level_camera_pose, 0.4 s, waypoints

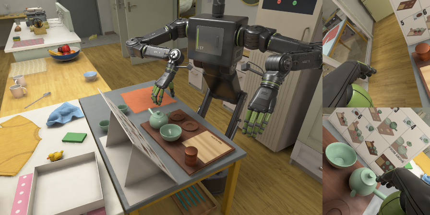R 5 553 986, 1 100 -2, -70 -1 -71, 96, tips 15 -9 124, 21 101 126, 4 102 125, -13 102 122, -28 102 104. L 310 467 632, 0 100 0, 62 0 78, 96, tips 15 12 123, 21 -104 125, 4 -106 126, -12 -107 122, -28 -104 102. Base. Camera 1444, -2 52 85, 100 3 0
R501638497501600498430499429096t500500500i500500500m500500500r500500500l500500500 L578617408500600500562500578096t500500500i500500500m500500500r500500500l500500500 B500500500

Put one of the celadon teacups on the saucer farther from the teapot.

R472639504501600499430500429096t500500501i500501500 Li500498500r500501500l500501500
